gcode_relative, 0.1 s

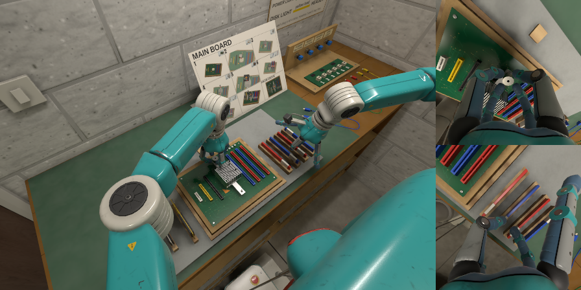R 369 -286 959, 24 14 -96, 6 -99 -13, 13, tips 0 -14 123, 95 0 110, 0 13 123, -90 0 114. L 494 -54 944, 0 0 -100, 100 -8 0, 23, tips 0 19 123, 19 0 123, 0 -18 122, -19 0 123. Base. Camera 158 162 1521, 51 -35 -79, -58 -81 -2

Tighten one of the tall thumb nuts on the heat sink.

T1 G91 G1 X0.0 Y0.0 Z0.0 A0.0 B0.0 C0.0 S13.0
T2 G91 G1 X0.0 Y0.0 Z0.0 A0.0 B0.1 C12.7 S24.7
